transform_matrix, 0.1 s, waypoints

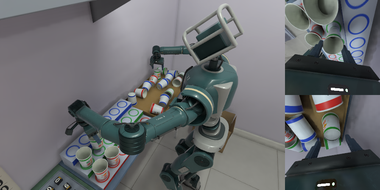R 527 -442 964, 7 -36 -93, 98 18 0, 80. L 429 444 1018, -11 -19 -97, 86 -51 0, 59. Base. Camera -64 815 1703, 41 -69 -60, -86 -51 -1
right matrix: -0.163 0.984 0.065 0.527 0.916 0.176 -0.360 -0.442 -0.366 0.001 -0.931 0.964; gripper: 0.080
left matrix: 0.500 0.858 -0.114 0.429 0.836 -0.513 -0.195 0.444 -0.226 0.002 -0.974 1.018; gripper: 0.059
base: 0.000 0.000 0.000

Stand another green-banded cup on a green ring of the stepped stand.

right matrix: -0.162 0.985 0.066 0.528 0.917 0.175 -0.358 -0.438 -0.364 0.002 -0.931 0.918
left matrix: 0.500 0.858 -0.116 0.428 0.836 -0.513 -0.195 0.444 -0.227 0.001 -0.974 0.990; gripper: 0.058
